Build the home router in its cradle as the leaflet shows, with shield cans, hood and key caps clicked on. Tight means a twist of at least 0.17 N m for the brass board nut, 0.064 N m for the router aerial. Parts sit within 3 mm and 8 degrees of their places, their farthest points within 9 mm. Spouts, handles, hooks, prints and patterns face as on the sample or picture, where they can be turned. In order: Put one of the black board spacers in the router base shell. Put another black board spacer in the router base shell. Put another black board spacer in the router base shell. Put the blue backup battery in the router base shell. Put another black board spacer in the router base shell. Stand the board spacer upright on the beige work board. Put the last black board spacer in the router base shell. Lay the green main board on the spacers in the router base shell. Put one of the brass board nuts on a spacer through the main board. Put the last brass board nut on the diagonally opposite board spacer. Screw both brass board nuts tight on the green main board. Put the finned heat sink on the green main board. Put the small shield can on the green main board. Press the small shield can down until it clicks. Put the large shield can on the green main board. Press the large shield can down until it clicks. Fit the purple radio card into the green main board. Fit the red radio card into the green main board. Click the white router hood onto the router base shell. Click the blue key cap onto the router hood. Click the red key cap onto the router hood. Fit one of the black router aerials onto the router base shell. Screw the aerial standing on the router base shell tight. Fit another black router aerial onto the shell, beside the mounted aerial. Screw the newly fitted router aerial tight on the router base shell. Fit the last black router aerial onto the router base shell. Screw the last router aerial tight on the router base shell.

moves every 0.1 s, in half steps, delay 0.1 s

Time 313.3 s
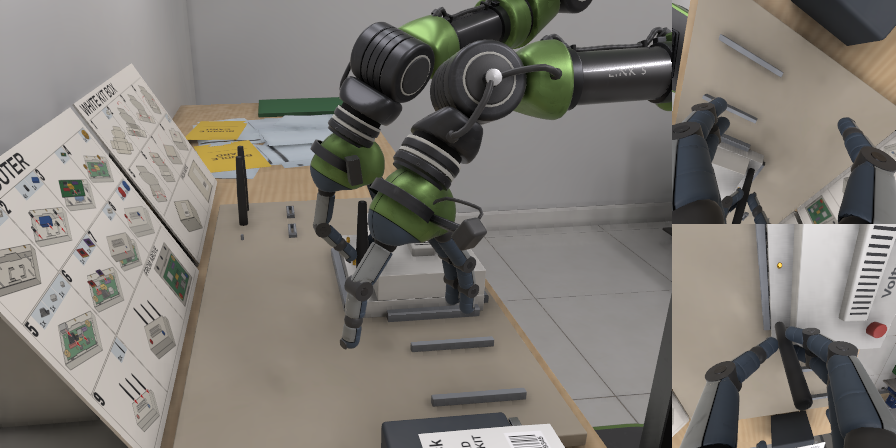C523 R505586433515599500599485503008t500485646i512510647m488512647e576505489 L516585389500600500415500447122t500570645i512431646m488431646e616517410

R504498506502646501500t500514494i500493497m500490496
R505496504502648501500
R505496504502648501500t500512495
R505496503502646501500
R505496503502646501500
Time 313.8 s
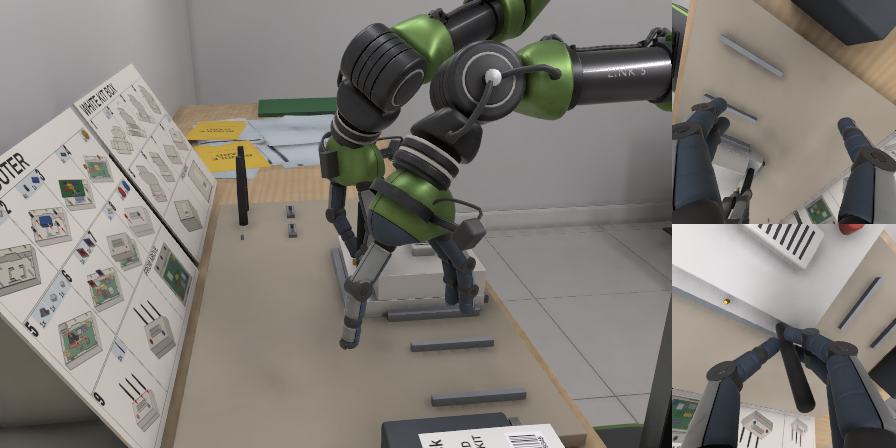C523 R506587434509599488557486419005t500488645i512509645m488511646e570500483 L516585389500600500415500447122t500570645i512431646m488431646e616517410

R506496501500646500500
R506496501500646500500
R506496501500646500500
R505496498500646500500
R505496498498648499500
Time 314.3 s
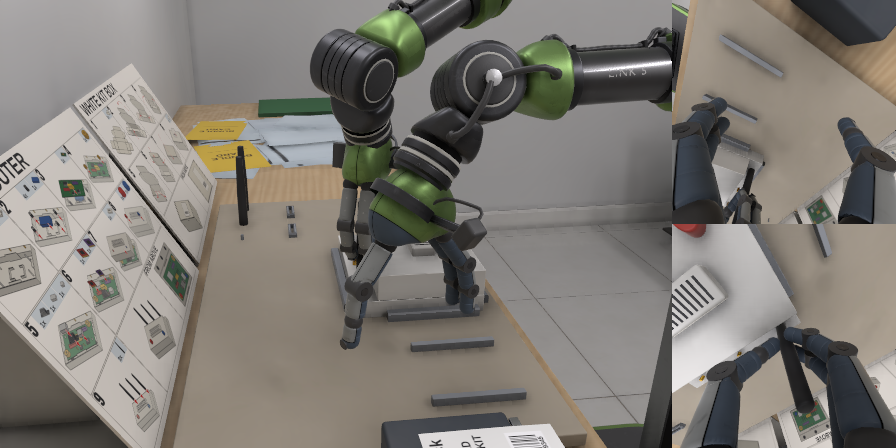C523 R507587434493599488456486411005t500488645i512509646m488511646e560490477 L516585389500600500415500447122t500570645i512431646m488431646e616517410

R504496497498648499500
R504496497498648499500
R501496498498648499500
R501498498497648501500
R499498497497648501500
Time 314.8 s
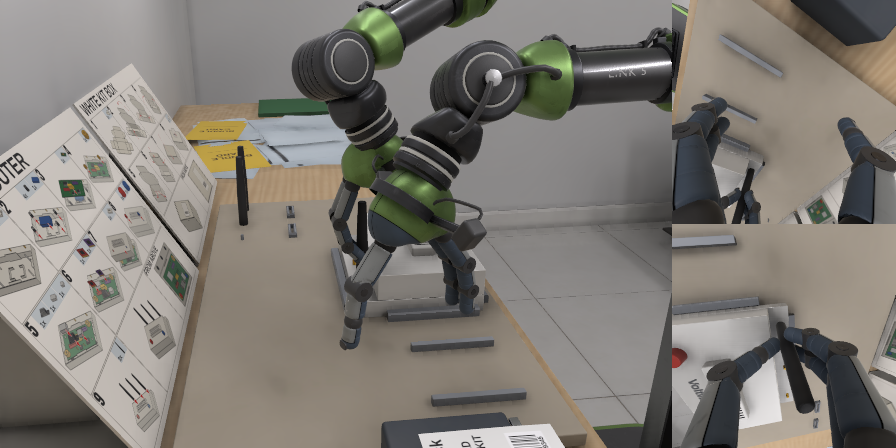C523 R507587433486599503401486509004t500488645i512509646m488511646e560494482 L516585389500600500415500447122t500570645i512431646m488431646e616517410

R499498497497648501500
R498498499497648501500
R497498501496648503500
R497498501496648503500
R498498504498648504500
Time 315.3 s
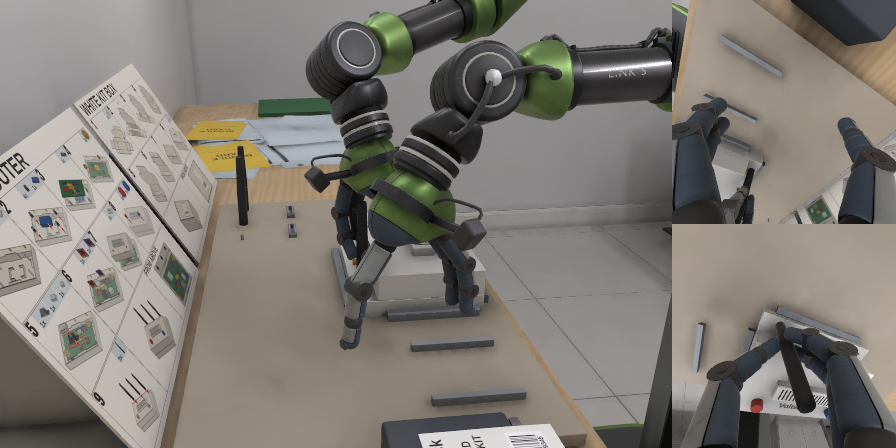C523 R506587432496599514463485592004t500488645i512509646m488511646e569503491 L516585389500600500415500447122t500570645i512431646m488431646e616517410

R498498504499644502500
R498498504499638502500
R499498502496604503500
R499498502497560505500i500496498
R501496503498522504500
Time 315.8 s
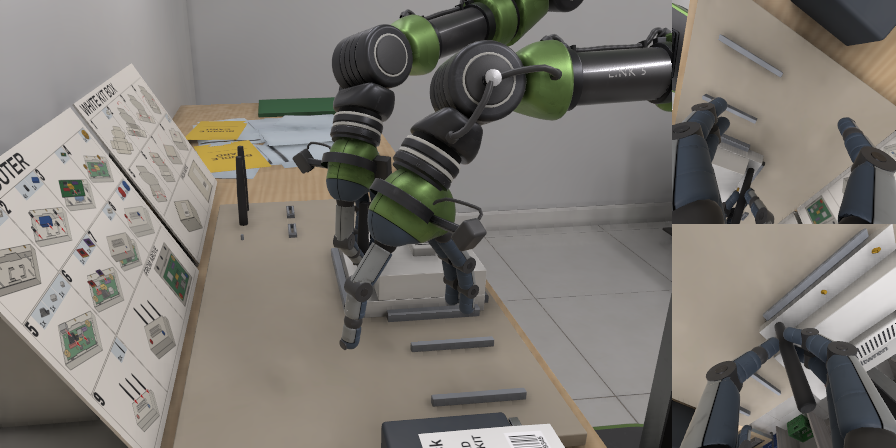C523 R506587432509599512554485583004t500488645i512508645m488511646e575506493 L516585389500600500415500447122t500570645i512431646m488431646e616517410

hold
hold
Rt500511495m500492497
R501498503499496502500t500505498i500498499m500497499
R501496503499490502500t500499500i500501500m500501500
R502496501499478502500t500498500i500502500m500502500
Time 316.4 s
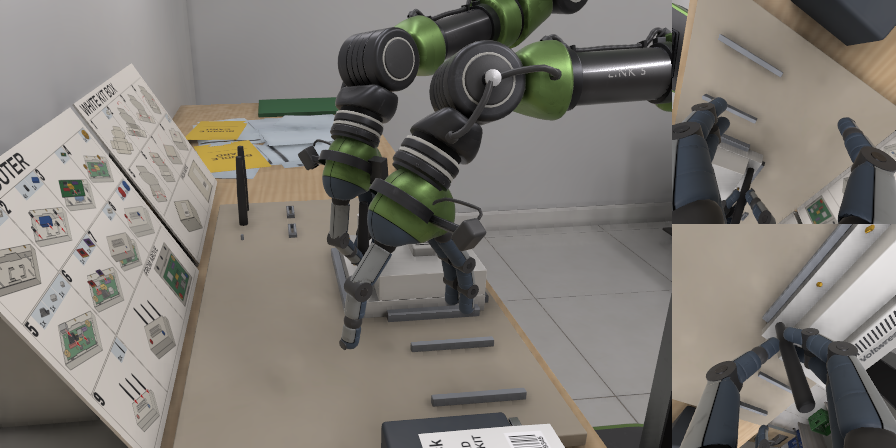C523 R506587432509599512557485581005t500487645i512509645m488511646e576506493 L516585389500600500415500447122t500570645i512431646m488431646e616517410

R504498502499444502500t500497500i500503500m500503500
R504498500500406500500t500497500i500504500m500503500
R504498500500376500500
R504498500498360499500
R504498500498354499500m500501500
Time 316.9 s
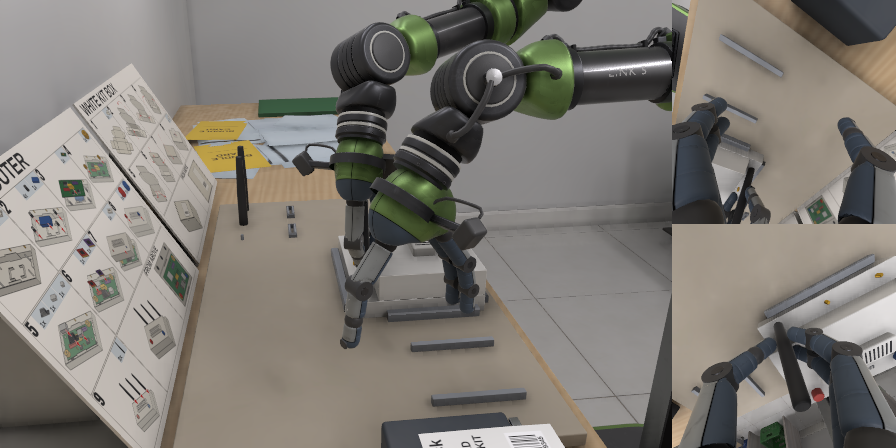C523 R506587433501599515504485599014t500483645i512513646m488515646e572504492 L516585389500600500415500447122t500570645i512431646m488431646e616517410

R505498503498352499500i500502500m500501500
R505496503498352499500
R505496504498352499500i500502501m500501500
R505496504499352497500i500502501m500501500
R505498504499354497500t500499500
